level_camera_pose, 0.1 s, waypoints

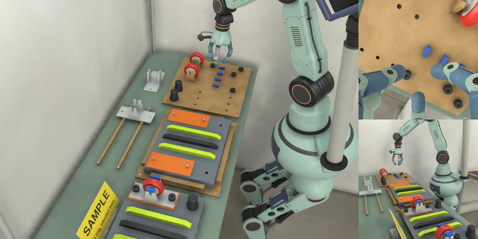R 177 919 1375, -4 100 -7, 31 8 95, 36, tips 0 -26 146, 23 13 147, -23 13 147. Base. Camera 1074, 1 68 73, 100 -1 0
R544730594496600493531508595036t500500500i500500500m500500500 B500500500

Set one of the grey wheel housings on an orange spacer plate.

R544730594496600493530508595036t500500501 B493473500
